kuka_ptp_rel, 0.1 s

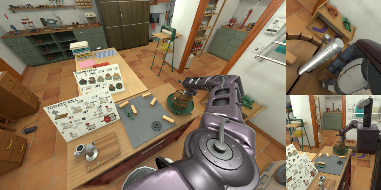R joints 74 76 -116 61 65 -52 106, 355 -651 1029, 2 3 -100, -14 -99 -4, 8, tips 12 27 105, 18 47 105, 6 48 105, -9 36 47, -18 36 43. Torso joints 894. Base. Camera 117 -48 1614, 56 -37 -74, -55 -83 0

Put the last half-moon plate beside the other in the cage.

PTP_REL {A1 -1.42, A2 -1.05, A3 -0.16, A4 -1.48, A5 0.82, A6 1.26, A7 0.18}
GRIP(0.0)
